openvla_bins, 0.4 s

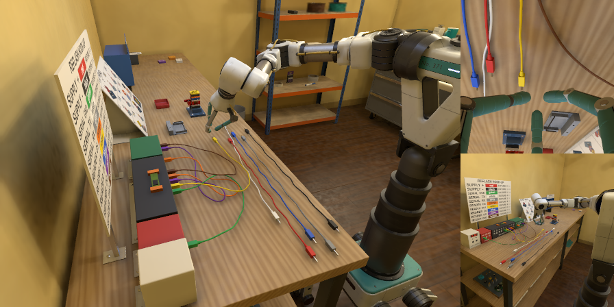R -70 -101 1075, -28 48 83, -96 -19 -21, 20, tips 0 -17 199, 14 8 199, -14 8 199. Base. Camera 567, 0 -85 -53

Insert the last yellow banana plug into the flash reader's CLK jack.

132 142 162 125 137 132 29 128 128 128 128 128 128 128 128 128 128 128 128
